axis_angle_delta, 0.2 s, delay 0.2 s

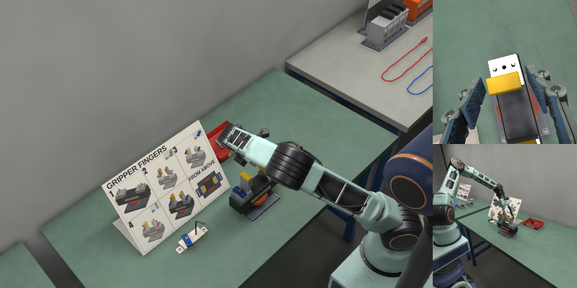R 537 -36 177, -1 -50 -86, -100 0 1, 61. Base. Camera -176 749 1426, 53 -43 -73, -68 -73 -6

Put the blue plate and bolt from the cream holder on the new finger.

position: 0.0 1.0 1.5; rotation: 0.42 0.59 0.69 0.4
